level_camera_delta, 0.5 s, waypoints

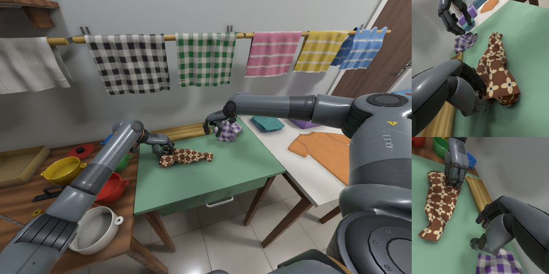R 34 436 551, -6 100 1, -89 -6 45, 34, tips 17 21 123, 26 72 124, 6 72 124, -13 40 67. L -204 512 483, 7 100 5, -87 8 -49, 30, tips 17 -24 124, 26 -69 125, 6 -74 126, -13 -41 67. Base. Head -17 40. Camera 1319, 0 64 77, 100 0 0

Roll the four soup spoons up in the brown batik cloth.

R500500501500500500501t500500501i500500500m500499500r500500499 L500510498499506499501t500500500i500499500m500500500r500500500 B500500500
